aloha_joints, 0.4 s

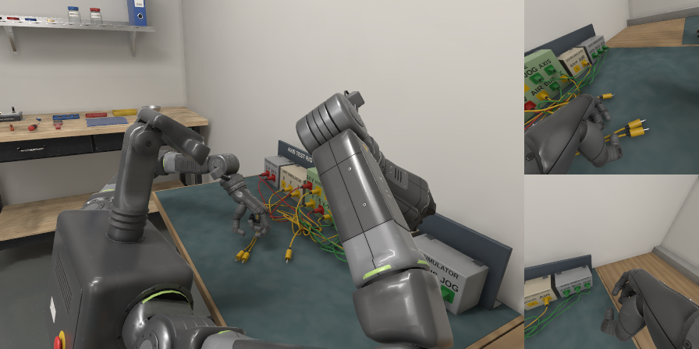R joints 163 63 -91 114 90 -111 107, 441 -313 271, 39 27 -88, 57 -83 0, 13, tips 17 27 106, 18 67 108, 6 44 75, -10 40 67, -21 39 60. L joints 119 55 -88 118 114 -56 17, 432 83 37, -30 -24 -93, -62 78 0, 14, tips 17 -27 107, 17 -67 108, 6 -43 74, -9 -40 66, -21 -39 59. Torso joints 117. Base. Camera -39 -573 531, 57 74 -35, 79 -61 2
[2.069, 0.965, -1.540, 2.067, 1.986, -0.980, 0.297, 0.14, 0.017, -0.027, 0.107, 0.017, -0.067, 0.108, 0.006, -0.043, 0.074, -0.009, -0.040, 0.066, -0.021, -0.039, 0.059, 2.849, 1.104, -1.586, 1.982, 1.570, -1.933, 1.871, 0.14, 0.017, 0.027, 0.106, 0.018, 0.067, 0.108, 0.006, 0.044, 0.075, -0.010, 0.040, 0.067, -0.021, 0.039, 0.060, 0.117, 0.000, 0.000, 0.000]

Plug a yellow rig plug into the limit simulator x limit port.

[2.177, 0.853, -1.603, 2.225, 1.752, -0.999, 0.652, 0.06, 0.017, -0.032, 0.106, 0.017, -0.061, 0.108, 0.006, -0.043, 0.074, -0.009, -0.040, 0.066, -0.021, -0.039, 0.059, 2.849, 1.105, -1.586, 1.983, 1.570, -1.933, 1.871, 0.14, 0.017, 0.027, 0.106, 0.017, 0.067, 0.108, 0.006, 0.044, 0.074, -0.010, 0.040, 0.066, -0.021, 0.039, 0.060, 0.117, 0.000, 0.000, 0.000]
